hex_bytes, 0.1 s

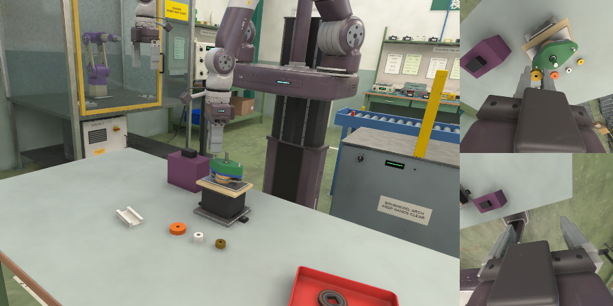R -290 68 1117, -1 100 1, -77 -1 63, 94. L -24 250 804, 0 100 0, 26 0 -97, 24. Base. Camera 438, 2 31 95, 100 -7 0

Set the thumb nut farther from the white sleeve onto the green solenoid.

8008008008008008000007FA80D832800800800DCA800800800
